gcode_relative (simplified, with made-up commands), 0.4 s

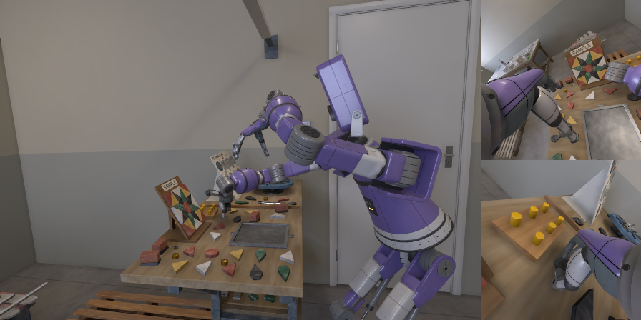R 576 -379 -4, 0 0 -100, -7 -100 0, 13, tips 18 26 106, 17 66 108, 6 43 67, -10 41 60. L 478 -78 343, 0 0 -100, -100 0 0, 96, tips 15 12 123, 21 -106 124, 4 -106 125, -13 -107 122. Base. Camera 661 961 480, -13 -98 -15, -99 14 -5

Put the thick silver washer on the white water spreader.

T1 G91 G1 X0.1 Y0.2 Z4.3 A0.0 B0.0 C0.0 S0.0
T1 M100 (thumb) 0.0 1.8 0.0
T1 M100 (index) 0.8 -1.9 -0.8
T1 M100 (middle) 0.0 1.1 -4.0
T1 M100 (ring) 0.0 1.8 -4.2
